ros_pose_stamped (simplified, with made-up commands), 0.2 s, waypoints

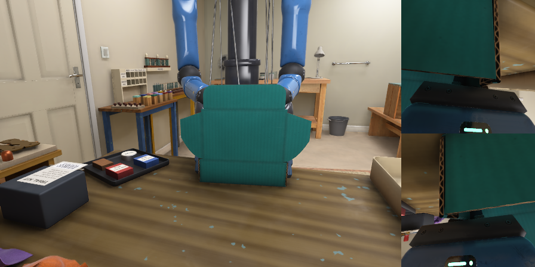R 529 -35 26, 64 7 -77, -10 99 0, 13. L 510 175 28, 65 9 -75, -10 99 3, 14. Base. Camera 1119 134 288, -93 -27 -26, -27 96 -2
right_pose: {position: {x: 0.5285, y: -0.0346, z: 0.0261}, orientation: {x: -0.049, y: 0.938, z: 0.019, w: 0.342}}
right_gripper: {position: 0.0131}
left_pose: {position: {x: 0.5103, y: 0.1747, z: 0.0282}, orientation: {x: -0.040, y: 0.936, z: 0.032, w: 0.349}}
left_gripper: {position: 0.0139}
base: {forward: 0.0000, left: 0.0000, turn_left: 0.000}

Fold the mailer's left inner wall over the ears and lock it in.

right_pose: {position: {x: 0.5300, y: -0.0337, z: 0.0257}, orientation: {x: -0.052, y: 0.936, z: 0.020, w: 0.347}}
right_gripper: {position: 0.0063}
left_pose: {position: {x: 0.5092, y: 0.1793, z: 0.0117}, orientation: {x: -0.022, y: 0.934, z: 0.092, w: 0.344}}
left_gripper: {position: 0.0046}
